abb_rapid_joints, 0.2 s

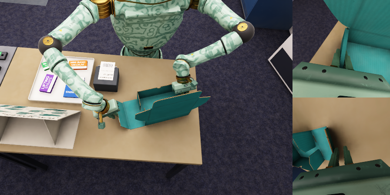R joints 102 52 -100 88 131 -78 47, 568 -251 800, -2 38 -93, 8 -92 -38, 15. L joints 114 23 -124 116 69 -85 137, 557 112 794, 62 8 -78, 7 -100 -5, 10. Torso joints 197. Base. Camera 971 -241 1745, -44 15 -88, 20 98 6
T_ROB_R: MoveAbsJ [101.9,52.1,-100.0,87.5,130.9,-78.1,46.6], vmax, fine, tool0;
T_ROB_R: g_MoveTo 15.4;
T_ROB_L: MoveAbsJ [114.4,23.3,-123.6,116.2,68.8,-85.2,136.9], vmax, fine, tool0;
T_ROB_L: g_MoveTo 10.0;
Set_torso [196.7];
Set_base [0.0,0.0,0.0];

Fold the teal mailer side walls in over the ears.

T_ROB_R: MoveAbsJ [95.7,54.0,-93.1,84.1,144.3,-76.1,35.0], vmax, fine, tool0;
T_ROB_R: g_MoveTo 15.5;
T_ROB_L: MoveAbsJ [113.9,21.3,-124.6,114.4,70.8,-87.0,137.5], vmax, fine, tool0;
T_ROB_L: g_MoveTo 6.9;
